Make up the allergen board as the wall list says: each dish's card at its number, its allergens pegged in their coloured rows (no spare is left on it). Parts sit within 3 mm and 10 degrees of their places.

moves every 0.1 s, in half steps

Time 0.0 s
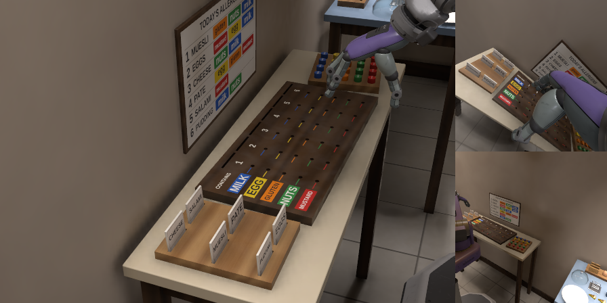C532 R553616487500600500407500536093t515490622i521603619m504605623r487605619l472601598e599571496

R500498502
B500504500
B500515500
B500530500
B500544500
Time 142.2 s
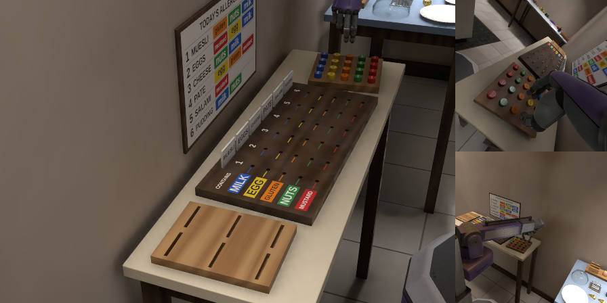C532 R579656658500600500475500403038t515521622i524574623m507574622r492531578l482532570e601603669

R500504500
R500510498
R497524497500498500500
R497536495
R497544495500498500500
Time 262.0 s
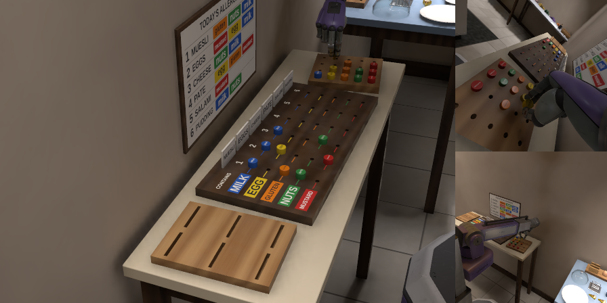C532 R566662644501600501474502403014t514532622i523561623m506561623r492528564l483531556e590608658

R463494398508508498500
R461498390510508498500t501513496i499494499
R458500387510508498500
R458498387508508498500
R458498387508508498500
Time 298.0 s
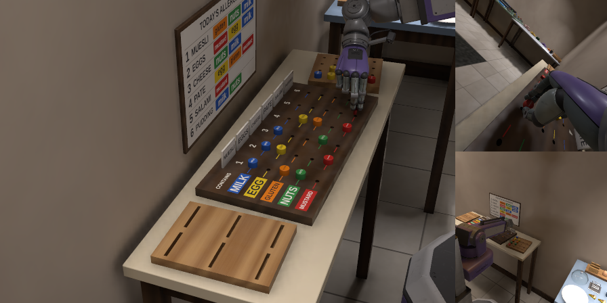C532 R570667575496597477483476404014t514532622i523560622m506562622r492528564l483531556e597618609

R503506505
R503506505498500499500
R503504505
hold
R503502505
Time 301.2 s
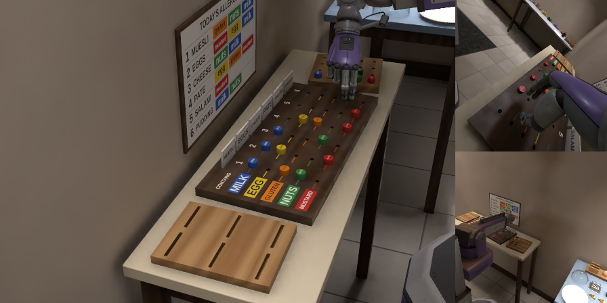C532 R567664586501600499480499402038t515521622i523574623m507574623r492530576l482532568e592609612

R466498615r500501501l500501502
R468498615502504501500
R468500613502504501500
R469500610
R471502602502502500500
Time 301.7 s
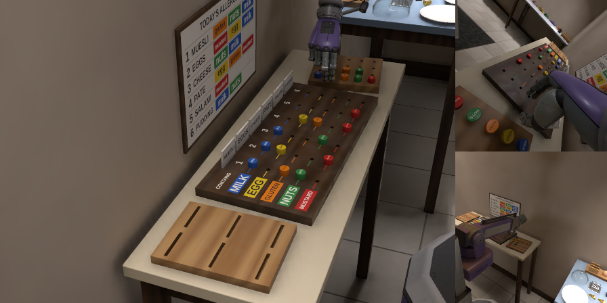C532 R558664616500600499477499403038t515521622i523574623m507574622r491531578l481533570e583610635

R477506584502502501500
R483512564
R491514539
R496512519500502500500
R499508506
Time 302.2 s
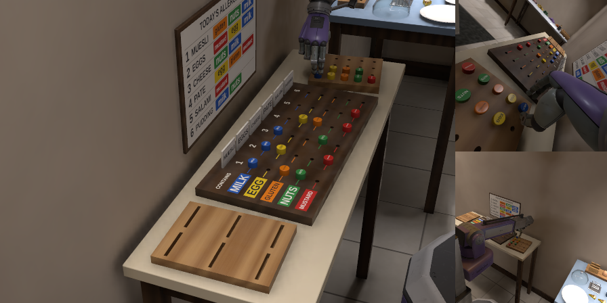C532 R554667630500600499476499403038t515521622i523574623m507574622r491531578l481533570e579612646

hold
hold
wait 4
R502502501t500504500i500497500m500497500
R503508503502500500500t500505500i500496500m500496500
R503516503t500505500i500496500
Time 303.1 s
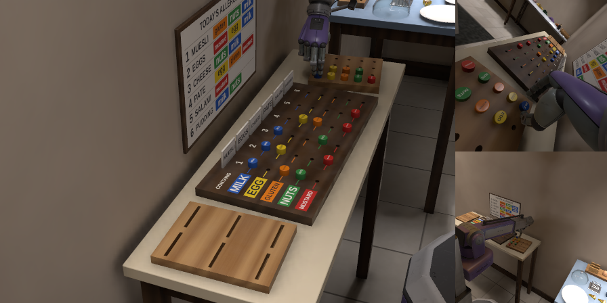C532 R554668630500600500475500403033t515524622i523572623m507572622r491531578l481533570e579613647

R502520501t500505500i500496500m500496500
R502516500t500504500i500495500m500496500
R500510500t500504500m500496500
Rt500504500i500495500m500496500
Rt500504500i500495500m500496501
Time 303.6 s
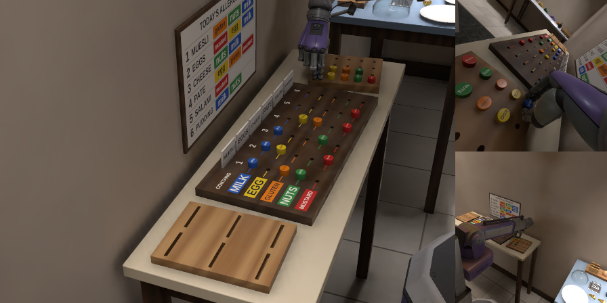C532 R554671630500600500475500403021t515529622i523565623m506566622r491531578l481533570e579616647

Rt500505500i500495500m500496501
Rt500505500i500495499m500495500
Rt500501500i500499500m500494500
Rt500503499i500499500m500498499
Rt501508497i499497499m500497498r500500498l501500499
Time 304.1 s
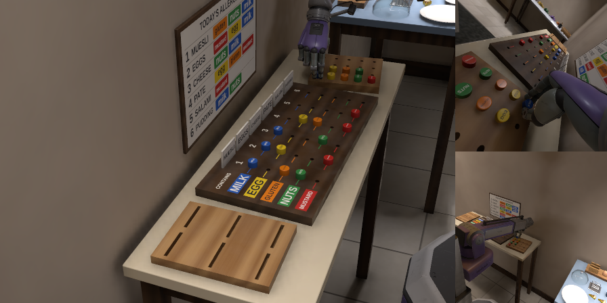C532 R554671630500600500475500403016t515531623i524562623m507561624r491531578l481533570e579616646

R502500501t501514495i499494499m499495497r500499496l501499496
Rt501516494i499493498m499493497l502499496
Rt501514495r500499496l502499496
Rr500499496l502500496
Rr500499496l501499496
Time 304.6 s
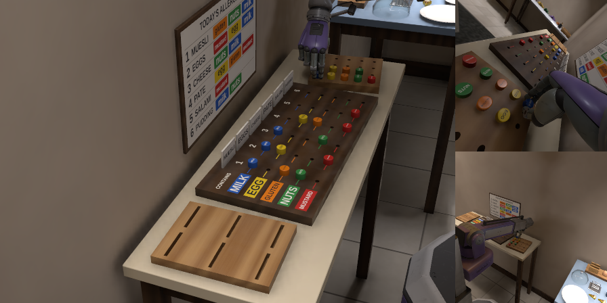C532 R554671630500600500475500403013t515533622i524561622m506562623r492530574l483531565e579616647

Rr500499496l501499496
Rr500499496l500499496
hold
Rr500499496l500500497
Rr500499496
hold
Rr500500497l501501499
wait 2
R502494500
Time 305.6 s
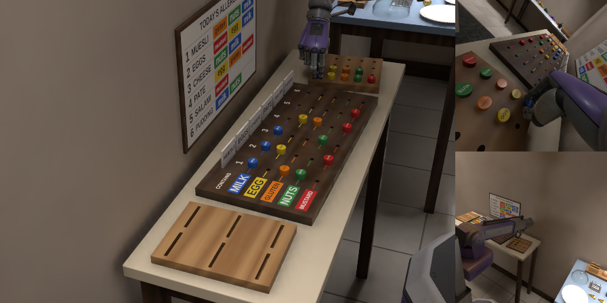C532 R554671630500600500475500403013t515533622i524561622m506562623r492528565l484531556e579616647

R502488500r500501498
R502474500
R500462500
R498456490502502500500
R494460477506504499500
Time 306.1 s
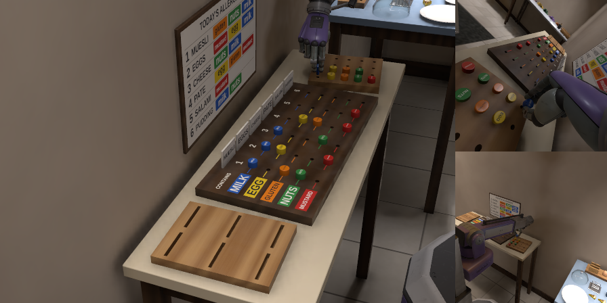C532 R554666630500600501475501403013t515533622i524561622m506562623r492529565l484531556e579611646

R484470450514510497500
R474484428519516495500
R467494413521520493500
R466496411521520493500
R473498424519516493500
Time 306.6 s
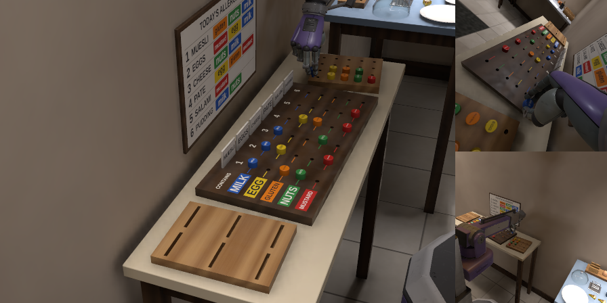C532 R548662616505599513465514407013t515533622i524561622m506562623r492529565l484531556e575605626

R480502441515512494500
R489512464510508498500
R493522481504506499500
R501526494
R502524500
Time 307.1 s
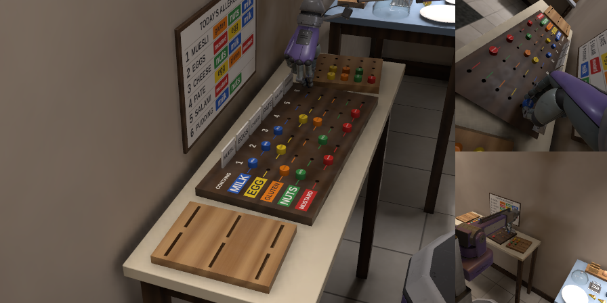C532 R545665605511597522458524412013t515533622i524561622m506562623r492529565l484531556e572606615

R502514501
hold
hold
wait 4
R502502501
R502506501
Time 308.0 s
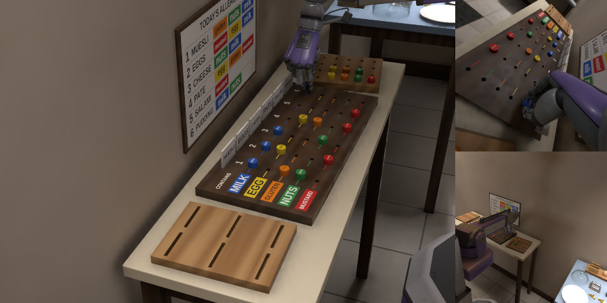C532 R545667605510597522458524412013t515533622i524561622m506562623r492529565l484531556e572608615

hold
R502504500500498502500
R500502498
R500502498t501512496i498492498r500500498l500500501
R500500500496500501500
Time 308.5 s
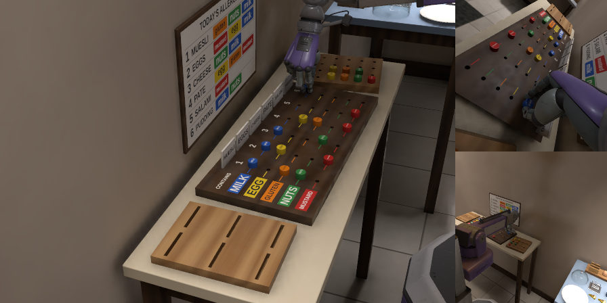C532 R544669605510597522459524412013t515533622i524561622m506562623r492529565l484531556e572609615

R502500501493500504500
R503502505483500508500
R507504511476500512500
R507508513472500513500
R507510513474500512500
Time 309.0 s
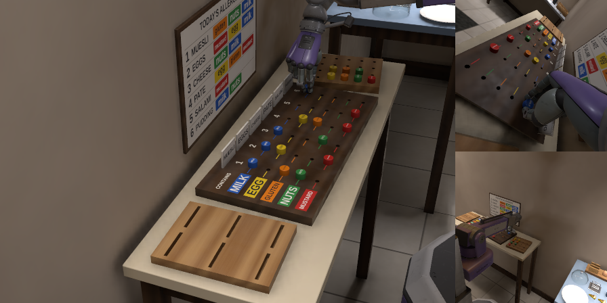C532 R545670606503600508458509410013t515532622i523560622m506561623r492529564l483531556e575613622

R504508509483500508500
R504504507491500504500
hold
hold
R502500501
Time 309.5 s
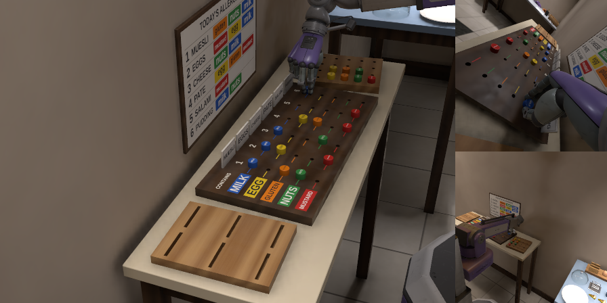C532 R545671607499600500458500409013t515532622i523561622m506561623r492529564l483531556e577616626

hold
hold
Rt500507498i500496499m500497499r500500499
R500496502t500499500i500499500m500499500r500500501l501500500
Ri500501500m500501500r499500500l500500499
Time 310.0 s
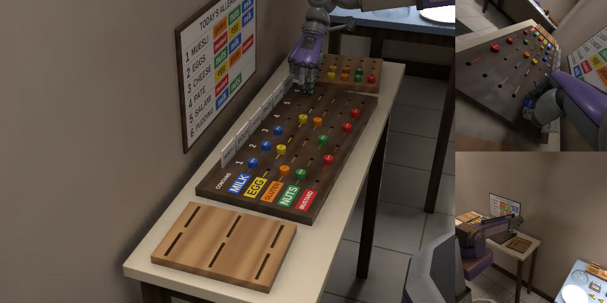C532 R545671607500600500458500409014t515532622i523561622m506562623r492529564l483531556e577616626

Rt500499500r500500499l499500500
Ri500501500m500501500r500500499l500500501
Rt500499500i500501500m500501500l500500501
R502494501t500495500i500505500m500505500r500500501
R502488501t500492500i500511500m500509500r499501507l500499505
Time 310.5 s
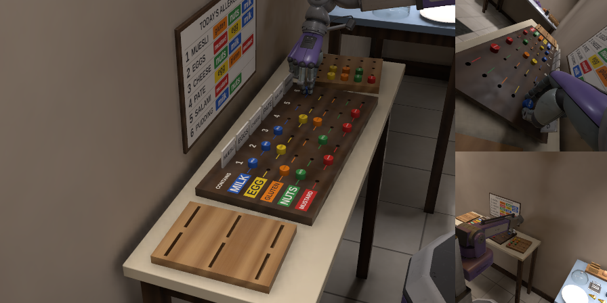C532 R545671607500600500458500409020t515530622i523564623m506565623r492529565l483531556e577615626

R505476503t500491500i500511500m500510500r499501506l500500509
R510466506500498500500i500507500l500501510
R527464518500492500500i500502500r500501503l500501507
R547470534500484500500r500501503l500501504
R570484551500476500500r500501503
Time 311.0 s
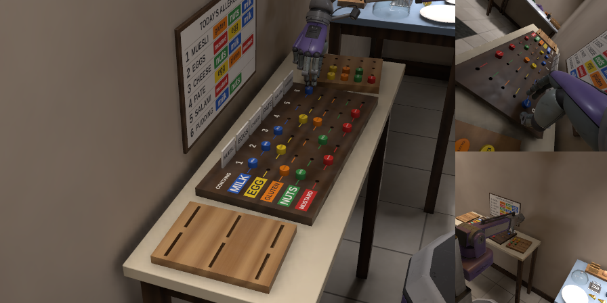C532 R550665610499600501462500408038t514521622i524574623m506574623r492530574l482531566e580610629

R585492562500470500500r500501503l500501502
R595498569500468498500r500501503l500501502
R598498573500466498500l500501502
R596500571500466498500l500500503
R588502565500468498500
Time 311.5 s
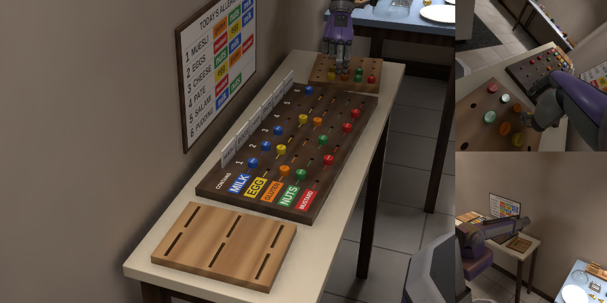C532 R569664624499600500484500401039t515521622i523574623m506574623r492532577l482532569e593609642

R573508554501474498500
R555512540501480498500
R535516524501488498500
R520514514
R508508506
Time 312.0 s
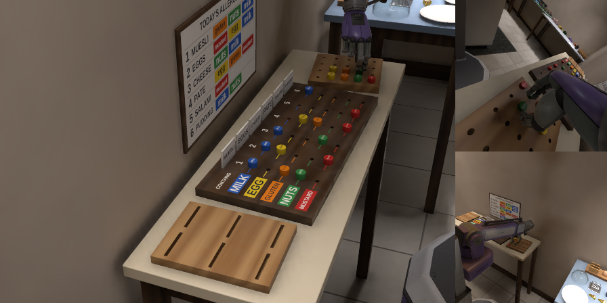C532 R583667634500600500501500400039t515521622i523574623m506575623r492532578l482532571e599611649

R503502503500498500500
hold
hold
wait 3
R501504498t500504500i500497500m500495500
R501510498t500505500i500496500m500494500
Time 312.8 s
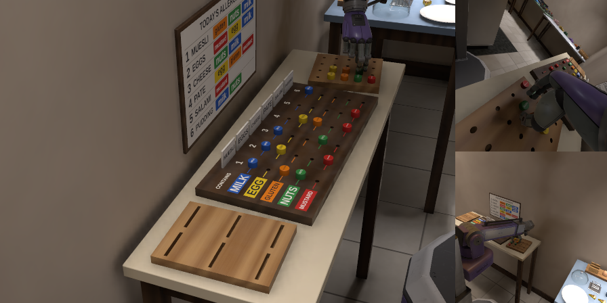C532 R583667634500600500502500400037t515521622i523573623m506574623r492532578l482532571e599612649

R501518498t500505500i500496500m500494500
R502522500t500505500i500496500m500494500
R502518500t500504500i500496500m500494500
R502510500t500504500i500495500m500494500
Rt500504500i500495500m500494500
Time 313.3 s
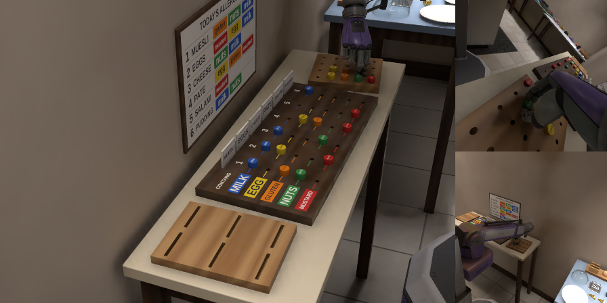C532 R583671634500600500502500400022t515528622i523567623m506564623r492532578l482532571e599615649

Rt500505500i500495500m500494500
Rt500505500i500495500m500494500
Rt500500499i500495499m500499499
R500502502t500500499i500495499
Ri500499500
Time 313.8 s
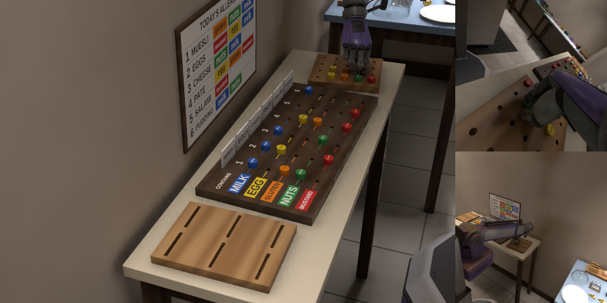C532 R583671634500600500502500400016t515529622i524560622m506561623r492532578l482532571e599615648

Rt501508498m500494498l501500500
Rt501513497i499497499m500491498r500499496l501500497
Rt502516496i499494499m500490497l502499496
Ri499493498r500499496
Rt501514495r500499496l502499496
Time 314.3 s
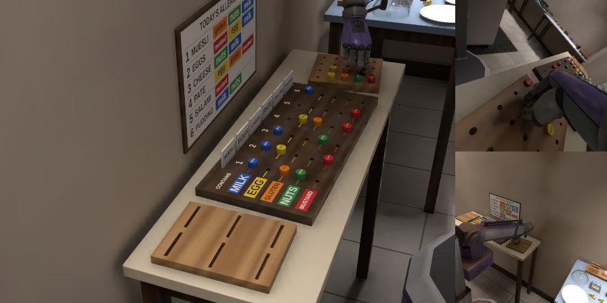C532 R583671634500600500502500400013t516532622i524560622m506560624r492531575l483531567e599615649

Rt500514495r500499496l501499496
Rr500499496
Rr500499496l501500496
Rr500499496
hold
Rr500499496l500500497
hold
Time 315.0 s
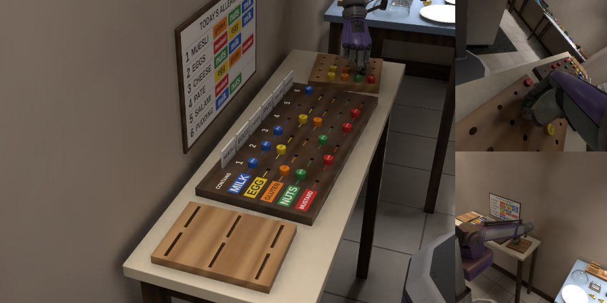C532 R583671634500600500502500400013t516532622i524560622m506560624r492529567l483530559e599615649

Rr500500496
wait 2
R502496501r499500497l501501499
R502490501
R502476500
R500462498502502500500
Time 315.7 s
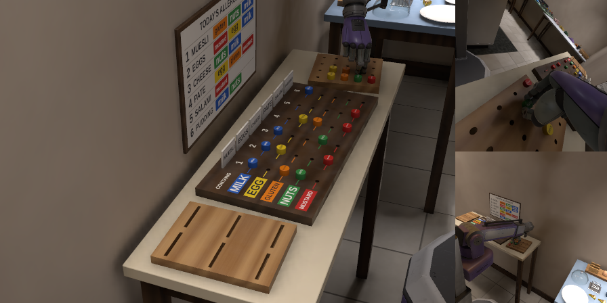C532 R583670634500600500502500400013t516532622i524560622m506560624r492529564l483531556e599614648

R497454488
R494458475504504499500
R484470444510508500500
R474486418515512501500
R466494395518514500500
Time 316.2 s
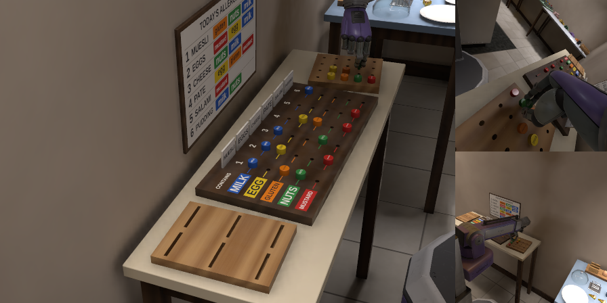C532 R580662625500600506497506400013t516532622i524560622m506560624r492529564l483531556e598606638

R464498385518516500500
R464500385518516500500
R466500393516516500500
R472500412514512499500
R480502433510510500500
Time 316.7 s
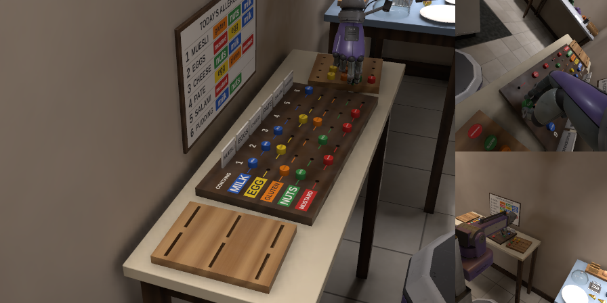C532 R572662600504598521485522403013t516532622i524560622m506560624r492529564l483531556e594603611

R488512460506506501500
R495522479
R498526492
R500524498
R500516502
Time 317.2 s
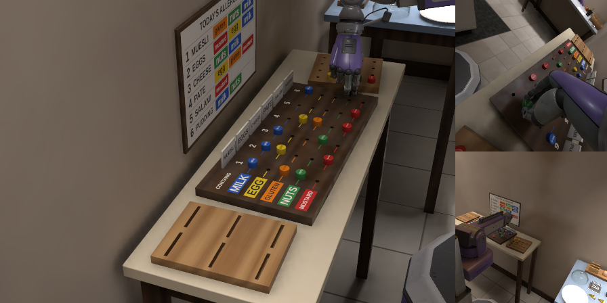C532 R570666594504597524483525405013t516532622i524560622m506560624r492529564l483531556e593607605

hold
hold
hold
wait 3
R500500498500492498500
R499502496500484498500
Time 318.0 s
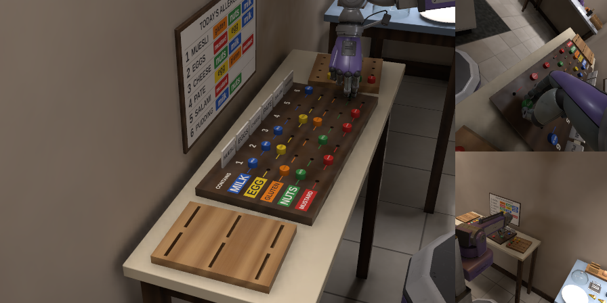C532 R570667594504597524483524405013t516532622i524560622m506560624r492529564l483531556e593607606

R499504496500484498500
hold
R502502500
R501502498
R501502498t499513496
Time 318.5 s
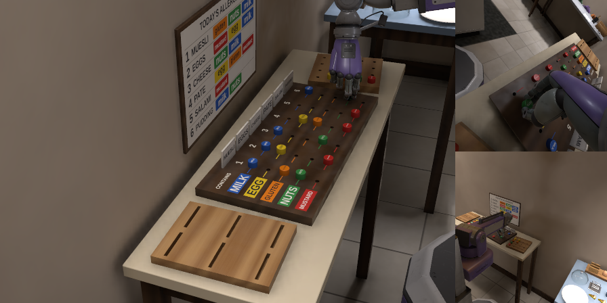C532 R569668593503597524491524403013t516532622i524560622m506560624r492529564l483531556e591608605

R501502498
R502502500496500501500
R500502502490500502500
R502504508482500502500
R503504512474500504500t501515495i499495499
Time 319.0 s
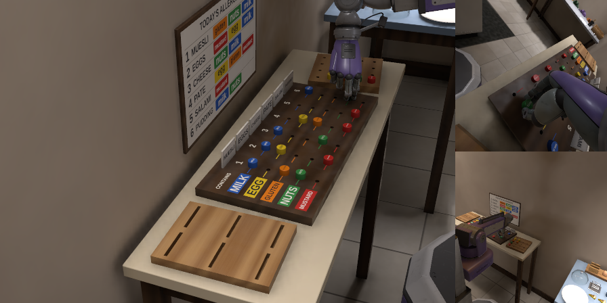C532 R569669593503598519491519402013t514531622i524559622m506559624r492529564l483531556e591610607

R503506514470500505500
R503508512473500507500
R502510510481500505500t501512496i499496499m499492497
R503506505490500502500
hold
